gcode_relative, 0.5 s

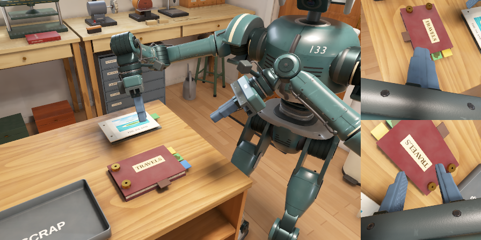R 502 -267 175, 11 39 -91, 63 68 37, 42. L 428 -61 226, 54 -55 -64, -71 -70 1, 0. Base. Camera 956 269 617, -63 -54 -55, -66 75 1

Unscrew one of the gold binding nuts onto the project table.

T1 G91 G1 X62.8 Y-13.5 Z-56.7 A-18.3 B7.3 C-48.8 S42.0
T2 G91 G1 X34.7 Y-82.0 Z-93.3 A7.0 B6.8 C1.0 S0.0
